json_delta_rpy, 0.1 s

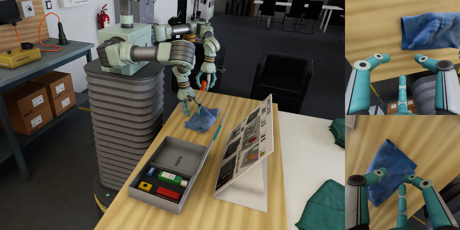R 403 -54 74, 26 -3 -97, -97 -1 -26, 33, tips 0 -45 147, 8 5 147, -16 9 147. L 435 190 136, 0 -11 -99, 34 -94 10, 60, tips 0 38 147, 33 -19 146, -33 -19 146. Base. Camera 650 -1175 737, -25 82 -51, 95 31 4

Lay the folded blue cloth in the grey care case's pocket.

{"right": {"position": {"x": 5.3, "y": 6.3, "z": -0.1}, "rotation": {"roll": -1.1, "pitch": 1.6, "yaw": 7.5}}, "left": {"position": {"x": 2.5, "y": 6.8, "z": 11.7}, "rotation": {"roll": 1.3, "pitch": -0.1, "yaw": 3.8}, "grip": 0.43}}
